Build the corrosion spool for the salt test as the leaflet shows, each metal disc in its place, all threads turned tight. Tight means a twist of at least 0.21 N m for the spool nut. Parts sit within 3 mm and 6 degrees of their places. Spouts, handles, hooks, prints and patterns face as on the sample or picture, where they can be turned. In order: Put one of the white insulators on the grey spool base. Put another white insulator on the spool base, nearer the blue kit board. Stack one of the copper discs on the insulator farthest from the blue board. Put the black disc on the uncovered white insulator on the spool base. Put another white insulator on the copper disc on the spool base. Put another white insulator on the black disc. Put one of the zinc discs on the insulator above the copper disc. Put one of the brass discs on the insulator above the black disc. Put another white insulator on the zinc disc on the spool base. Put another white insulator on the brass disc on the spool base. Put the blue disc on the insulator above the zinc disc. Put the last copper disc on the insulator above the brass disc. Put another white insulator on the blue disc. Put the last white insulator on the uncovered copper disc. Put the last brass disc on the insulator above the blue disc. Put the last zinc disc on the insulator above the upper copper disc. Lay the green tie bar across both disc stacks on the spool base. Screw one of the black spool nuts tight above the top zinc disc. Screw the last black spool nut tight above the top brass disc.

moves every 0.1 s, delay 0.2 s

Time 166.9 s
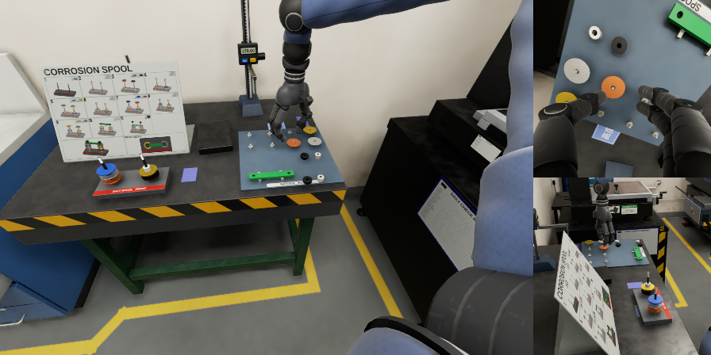C544 R526622430499600499413499451051t500462677i515536678m485536678e614505371

R499498498
hold
R500500499
R500507499
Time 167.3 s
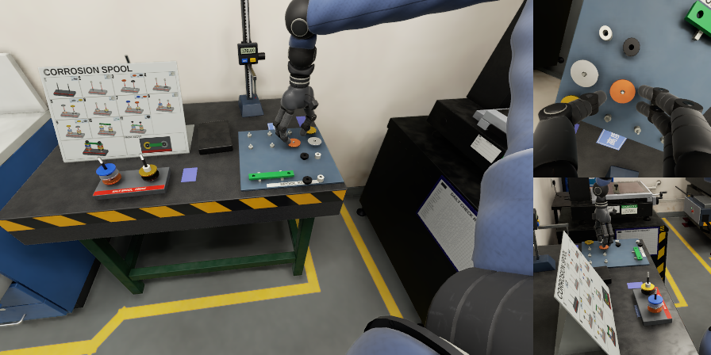C544 R527623430500600500413500450051t500462677i515536678m485536678e615505372

R500513498
R500515498500501500500
R500511499
R500506498500500500500
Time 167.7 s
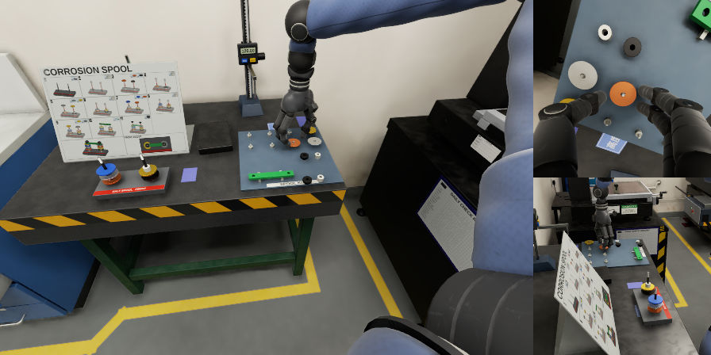C544 R528628430500600500413500450051t500462677i515536678m485536678e614508373

hold
hold
R499499499t500504500i500496500m500496500
Rt500505500i500495500m500495500
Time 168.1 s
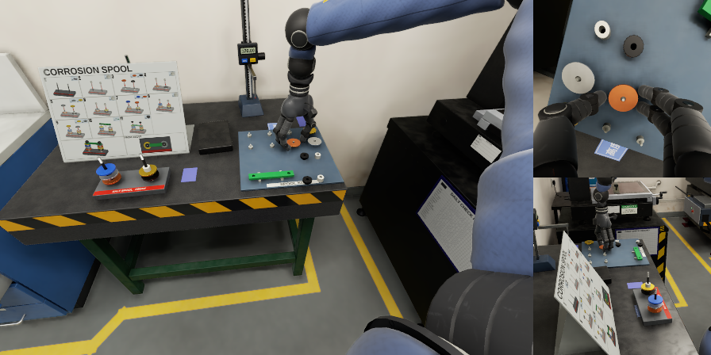C544 R528630430500600500413500451051t500462677i515536678m485536678e615509373

hold
Rt500506500i500495500m500495500
Rt500506500i500495500m500495500
Rt500501500i500499500m500499500
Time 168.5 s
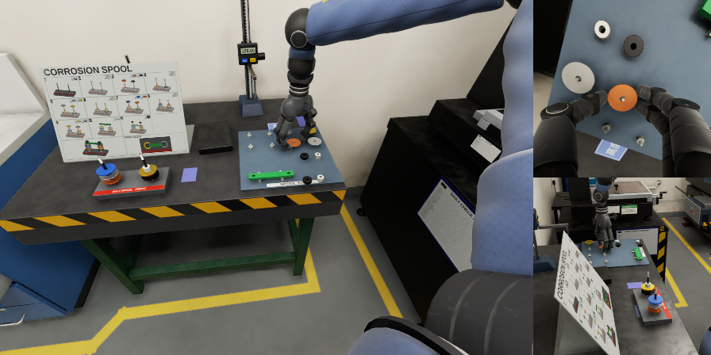C544 R528630430500600500413500451043t500465677i515531678m485532678e614509373

Rt500505498i500498499m500497499
Rt500508497i500495498m500495498
Rt500511497i500493498m500493498
Ri500493498
Ri500492498m500492498
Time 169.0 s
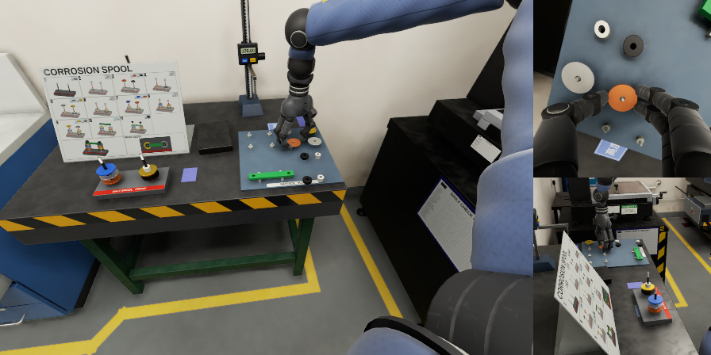C544 R528630430500600500413500451041t500467676i515530678m485531678e614509373

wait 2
R499489499
R496479498
R482473492500502500500e489487499
R466474486500503500500e479485503
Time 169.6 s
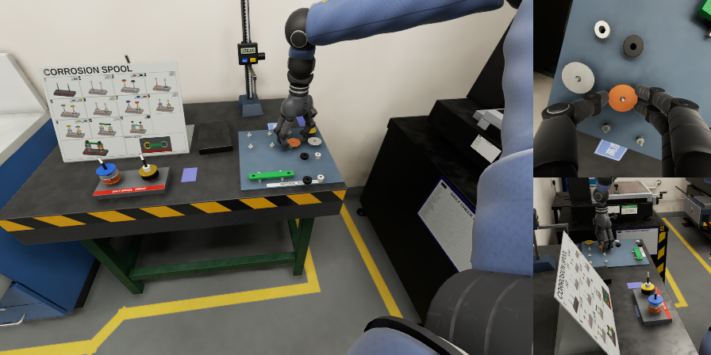C545 R527628430500600500413500451040t500467676i515530678m485531678e615507372

R453477482500504500500e469487508
R448481481500505500500e465489510
R447484480500505500500e463491510
R447483480500505500500e462492510
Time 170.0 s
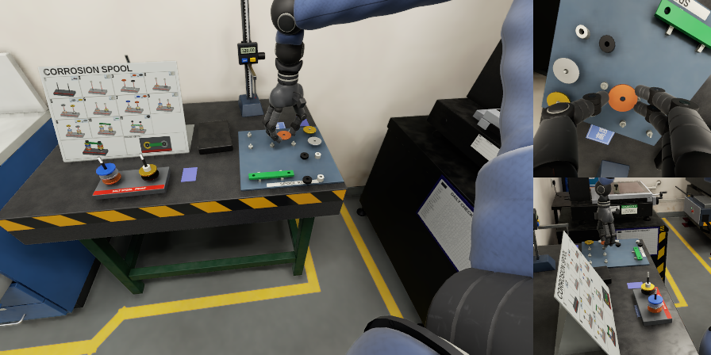C544 R513618425500600500411500455040t500467676i515530678m485530678e603501374

R447483479500505500500e461492509
R446483479500505500500e460491507
R446484479500504501500e460493506
R446484480499504501500e459494505
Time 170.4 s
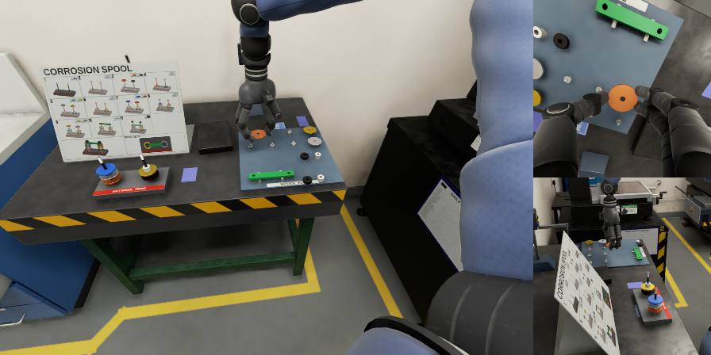C544 R491612416500600501408500462040t500467676i515530678m485530678e586496377

R447484480500505501500e458494504
R447483480500505500500e457494503
R447483479500505500500e457495502
R446483479500505501500e455493499
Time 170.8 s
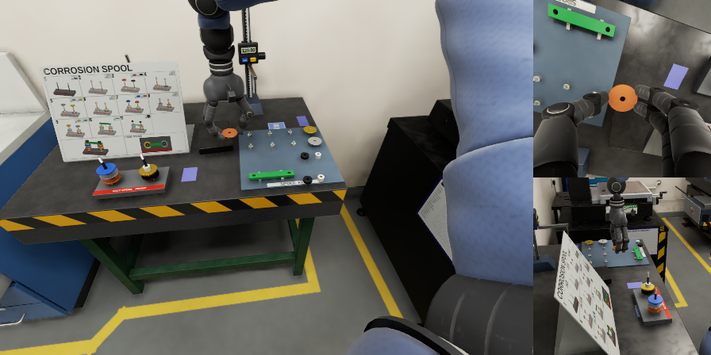C544 R469606408500600500405500468040t500467676i515530678m485530678e569492378

R446483480500505501500e452482490
R447484480500505500500e451481488
R447485479500505500500e452490491
R446490479500505501500e454500495
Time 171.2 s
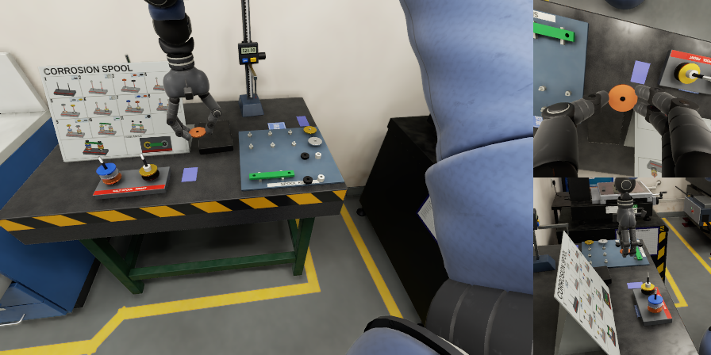C544 R447599400500600500403500475040t500467676i515530678m485530678e548485374

R448498480500504501500e454506496
R452505482500504501500e456510497
R462507485500503501500
R474505489500502501500
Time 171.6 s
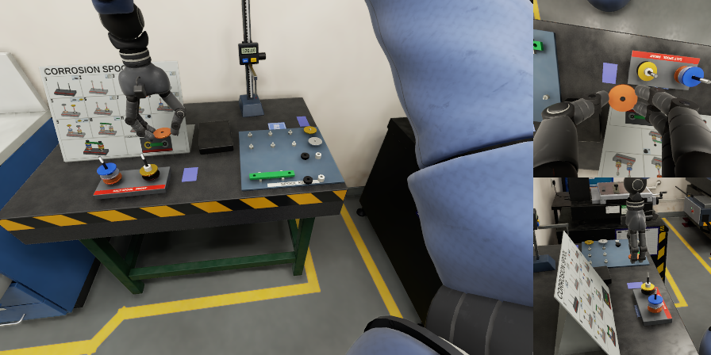C544 R425597392500600500402500482040t500467676i515530678m485530678e529485372

R487502494
hold
hold
R500499498
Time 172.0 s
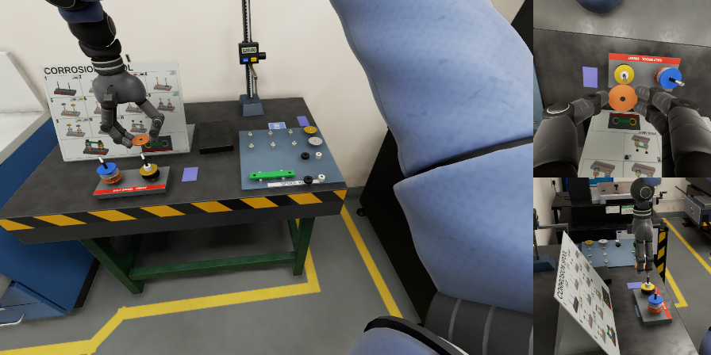C544 R416599388500600500401500485040t500467676i515530678m485530678e523487371

hold
hold
R500501489
R501503481
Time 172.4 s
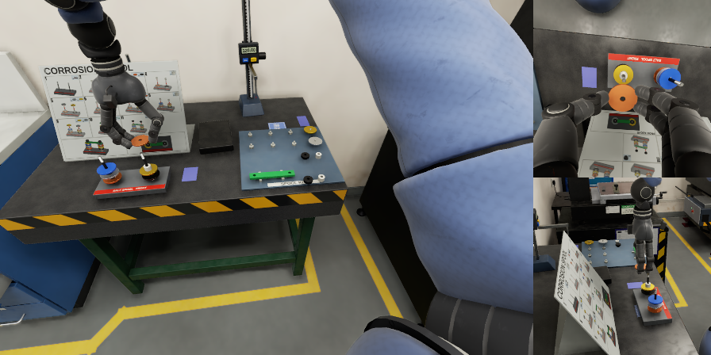C544 R416599388499600500401499484040t500467676i515530678m485530678e523487372

R501506482501500500500
R501509489
R500510495
R500509498
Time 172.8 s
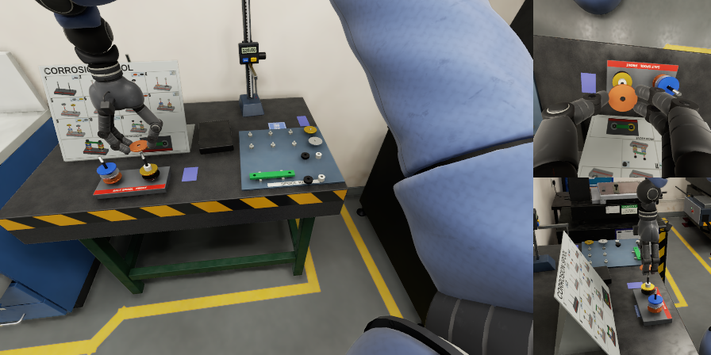C544 R416601382499600500401499484040t500467676i515530678m485530678e524489373

R500509499
R500511498e495506503
R500518498e494509504
R499524499
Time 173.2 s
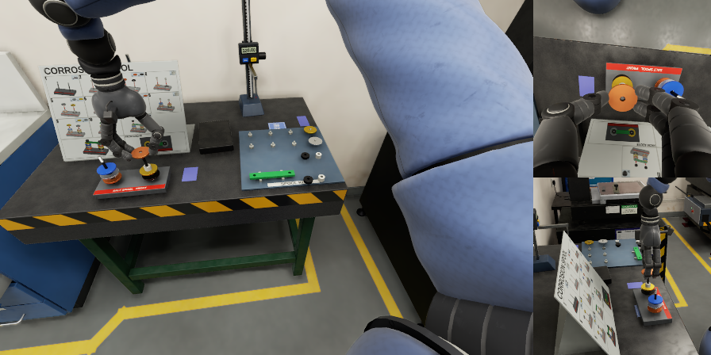C544 R417607382499600500401499484040t500467676i515530678m485530678e523491374

R499523499500500500500
R500515499t500507499i500494499m500494499
R500507498t500502500i500498500m500498500
Rt500499500i500501500m500501500
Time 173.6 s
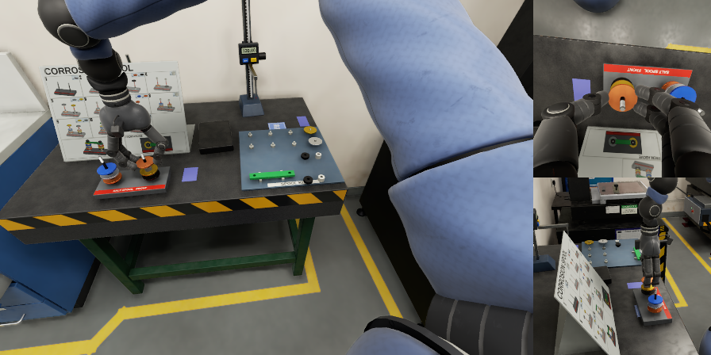C544 R417615382500600500401500485040t500467676i515530678m485530678e522496376

Rt500498500i500502500m500502500
Rt500498500i500503500m500503500
hold
hold
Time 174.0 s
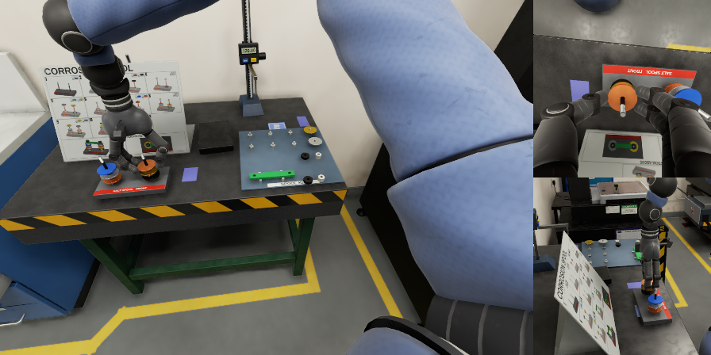C544 R417617382499600500401499485045t500465677i515532678m485532678e522497376

Ri500502500m500501500
Ri500502500m500501500
Rt500499500
Rm500501500
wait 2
R500483499t500509500i500492500m500492500
R500467499t500512500i500488500m500488500
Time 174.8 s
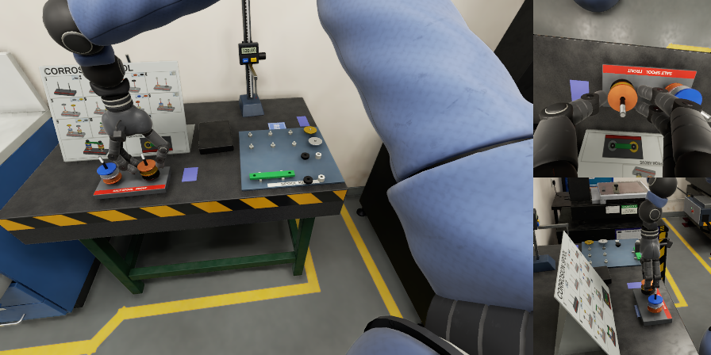C544 R417617382499600500401499485048t500464677i515535678m485535678e522496376

R501452499t500512500m500488500e505475487
R506451498500502499500t500503499i500497500m500497500e508474487
R523462499500507499500t500503500i500498500m500498500e524481495
R541481500500512500500t500503499i500498499m500498499e540490503
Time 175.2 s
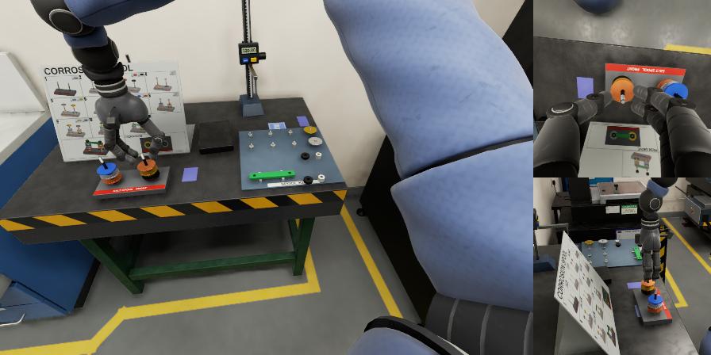C544 R417603382499600500401499485027t500475677i515524678m485524678e525487372

R553497500500515500500t500507498i500494498m500494498e548488501
R555503499500516500500t500501500i500499500m500499500e548491500
R554506498499516499500t500503499i500497500m500497500e549500504
R553509499499516499500t500499501i500502501m500502501e550508508
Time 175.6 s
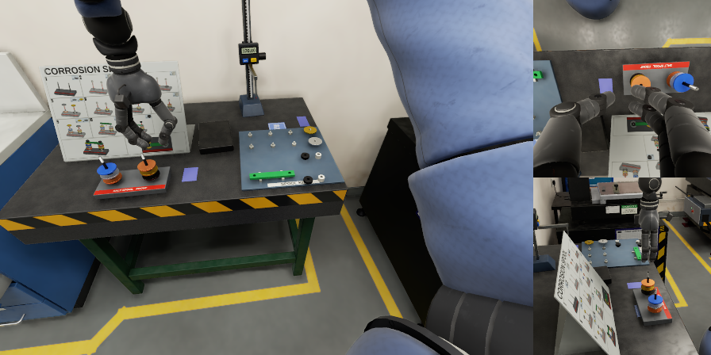C544 R435596382499600501400499502020t500479675i515521677m485521677e544481372

R554510500499516499500t500498501i500501501m500501501e551511508
R554510499500516499500t500497501e551511505
R554510498500515499500e551511502
R554510498500515499500e551513501
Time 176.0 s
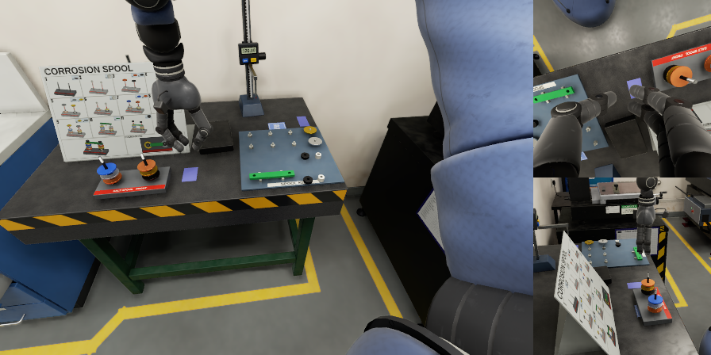C544 R460601383499600501404499528022t500478676i515522678m485522678e566485375

R553510499500516500500e552514499
R553510499499516500500e552515496
R554510499499515499500e551515494
R554509499500515499500e551517492
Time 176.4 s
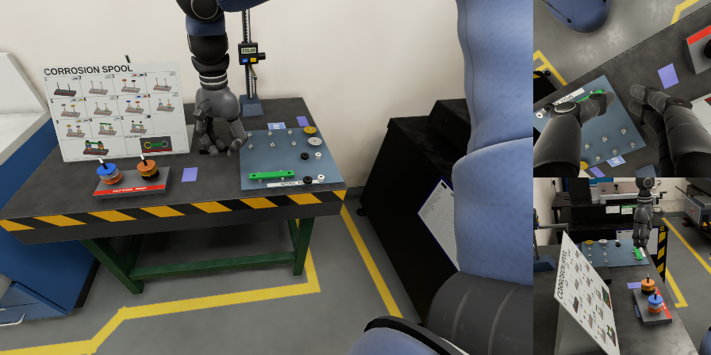C544 R480605383499600501412499547023t500477676i515523678m485522678e588490374

R553509499500515499500e551517490
R554510499500516499500e552519488
R553510499500516499500e551520486
R553510500500516499500e551520483
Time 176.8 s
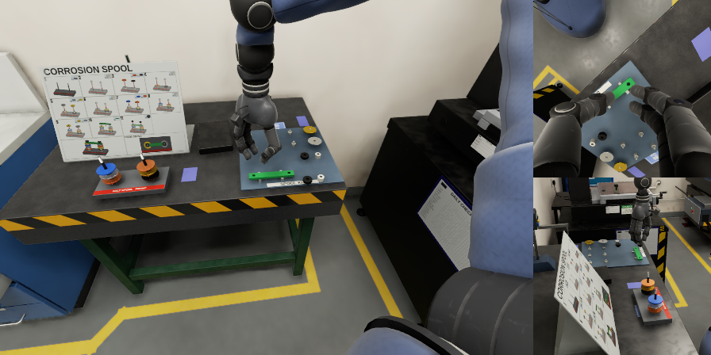C544 R503610383499600500424499565023t500477676i515523678m485522678e610497369

R553510499500515499500
R554510499500515499500
R552512499500515499500e549528478
R549514499500514499500e543527478
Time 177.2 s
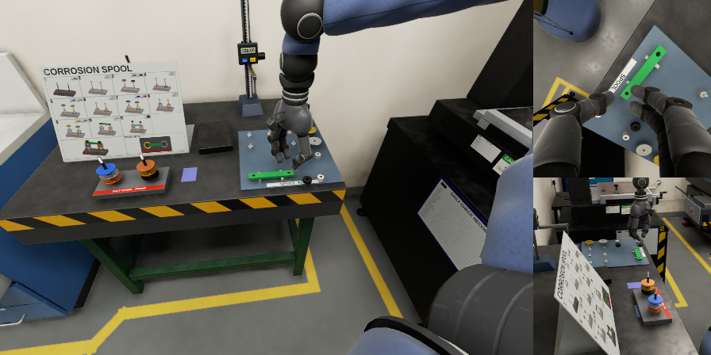C544 R525615384499600500441499581023t500477676i515523678m485522678e632506362

R537516499500511499500e531523484
R524514499500507499500
R511508499
R503502499500501499500
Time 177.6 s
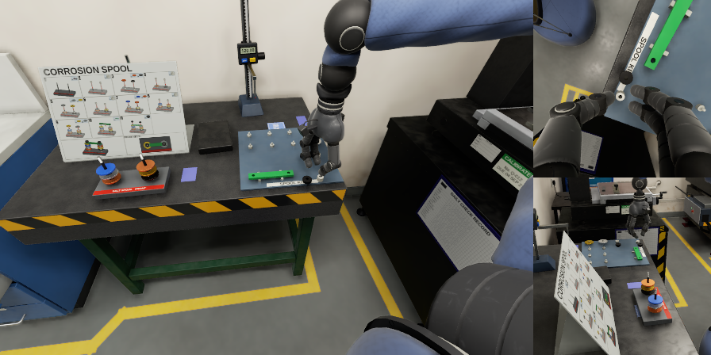C544 R543621384499600500457500590023t500477676i515523678m485522678e646516355

hold
hold
R499506499
R499514499501501500500
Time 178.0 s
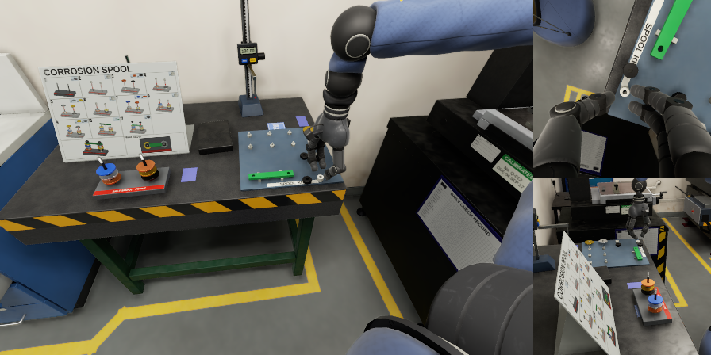C544 R545623384500600500458500591023t500477676i515523678m485522678e647516354

R499516499
R499512499
R499506499
hold
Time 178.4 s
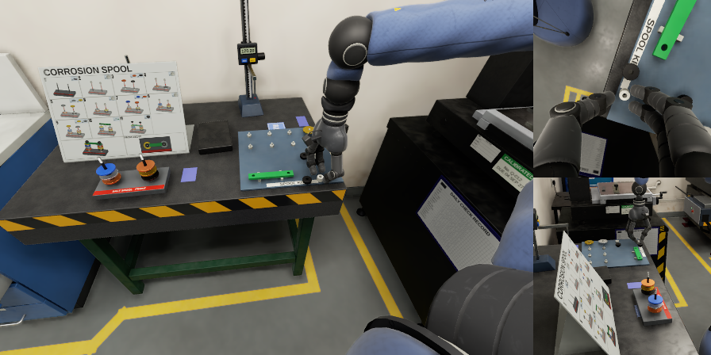C544 R545628384500600500459500591023t500477676i515523678m485522678e646519356

hold
Rt500504500i500495500m500495500
Rt500505500i500494500
Rm500494500
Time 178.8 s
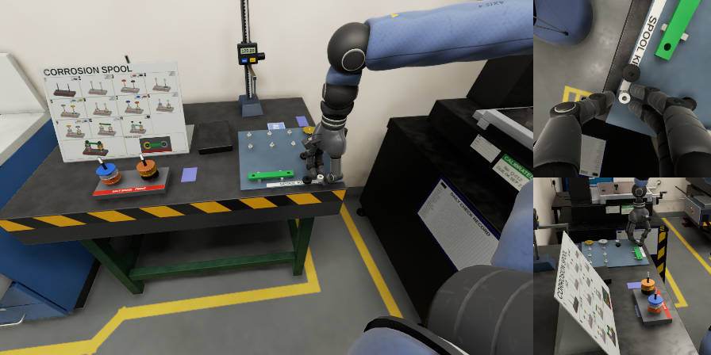C544 R545630384500600501459499591022t500477676i515522678m485522678e646519356

Rt500505500i500494500m500494500
Rt500505500i500494500m500494500
Ri500494500m500494500
Rt500501499i500498499m500498499
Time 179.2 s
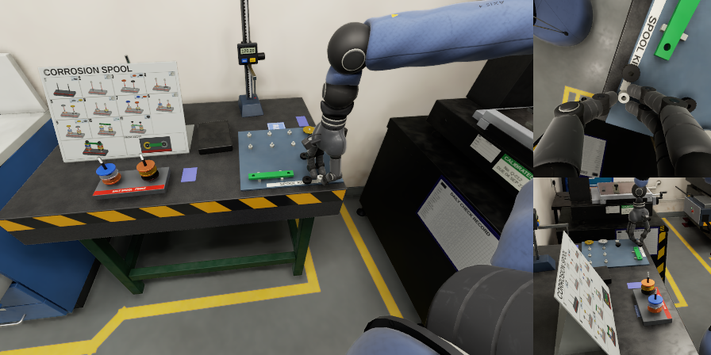C544 R545630384500600501459499591010t500483677i515515679m485515679e646519356

Rt500504498i500497498m500496498
Rt500508497i500494497m500494497
Rt500511496i500493497m500493497
Rt500510496
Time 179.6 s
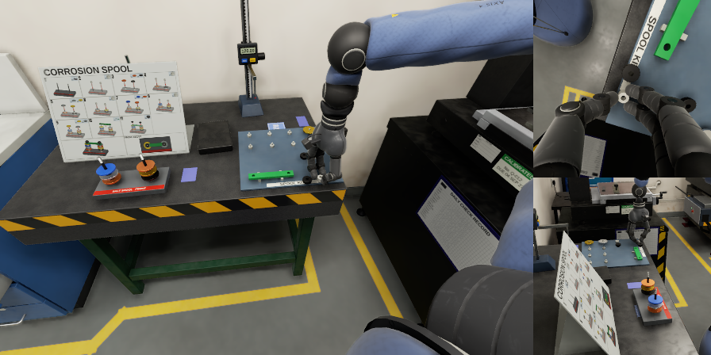C544 R545630384500600501459499591008t500483676i515514678m485513678e646519356

Ri500492497
hold
hold
R499489499
R496480499500499500500e499491497
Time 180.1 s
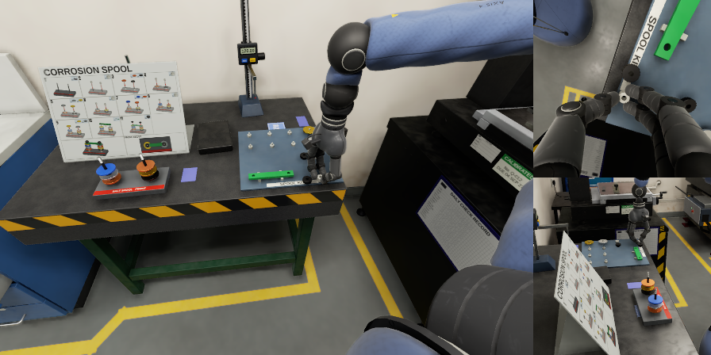C544 R545630384500600501459499591006t500485676i515514678m485513678e646519356

R481474498500495500500e486481504
R463475498500491499500e470476516
R450479498500489499500e456474523
R445483498500487500500e453475523
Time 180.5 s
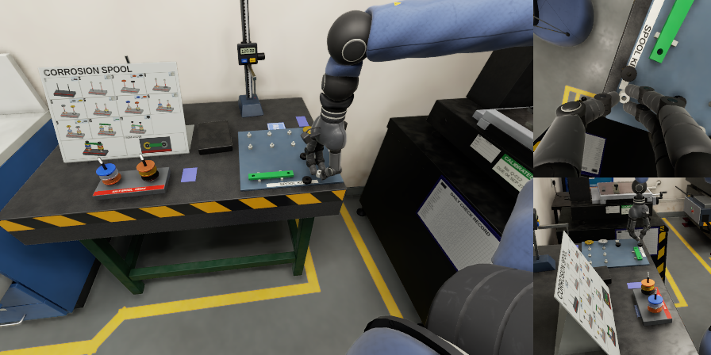C544 R540622384500600501455499589006t500485676i515514678m485513678e639512359

R443485498500487501500e452477521
R443485498500487501500e451480520
R443485498500486501500e450482518
R443484498500486501500e450485516
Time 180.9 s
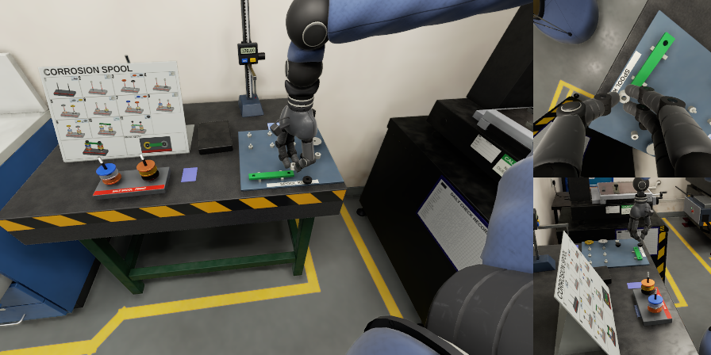C544 R517615383500600501440500580006t500485676i515514678m485513678e617500368

R444484498500487501500e450485513
R444485498500487500500e450485511
R443485498500487501500e449487509
R443485498500487501500e450489507
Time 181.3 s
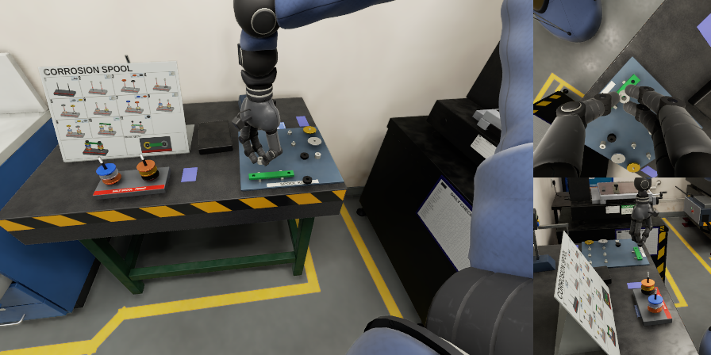C544 R494609383501600500425500566006t500485676i515514678m485513678e594492373

R444484498500487501500e450489505
R443485498500486501500e449490503
R443485498501486501500e449491501
R443485498501486501500e448492499
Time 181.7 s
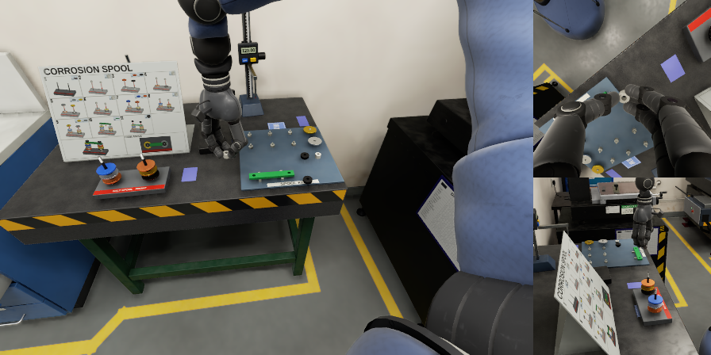C544 R471603382500600500414500551006t500485676i515514678m485513678e572486375

R444485497500487500500e448492497
R444486498500487500500e448493495
R443488498501487501500e448496494
R442491498501487501500e447498493
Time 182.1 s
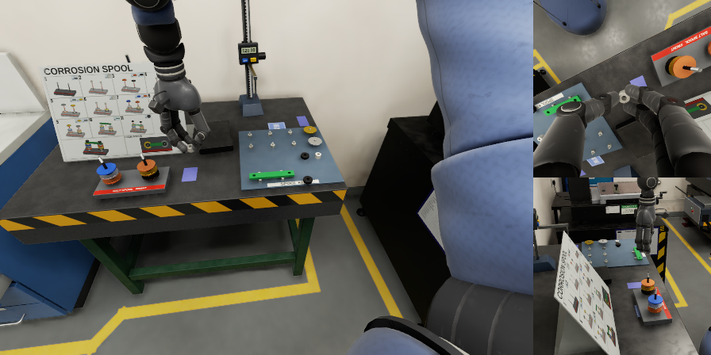C544 R447598381501600500405501532006t500485676i515514678m485513678e549482373

R442496497500486501500e445501492
R441499498500486501500e444503490
R442501498501486501500e444506489
R442502498501486501500e444507486
